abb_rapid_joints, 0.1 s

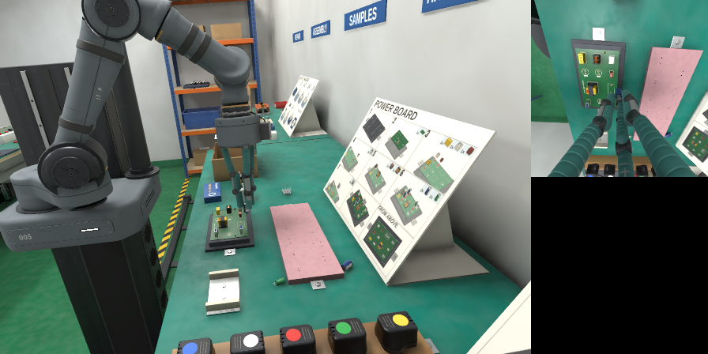R joints -49 -57 19 108 -26 64 49, 104 441 77, 13 1 -99, -71 70 -9, 16. Torso joints 664. Base. Camera 775 440 396, -93 7 -36, 10 99 -7
MoveAbsJ [-49.4,-57.4,19.1,108.0,-26.5,64.5,48.8], vmax, fine, tool0;
g_MoveTo 15.5;
Set_torso [664.5];
Set_base [0.0,0.0,0.0];

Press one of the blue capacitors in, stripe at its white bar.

MoveAbsJ [-50.8,-62.1,15.3,114.9,-27.0,63.0,71.7], vmax, fine, tool0;
g_MoveTo 9.9;
Set_base [-0.1,0.0,0.0];
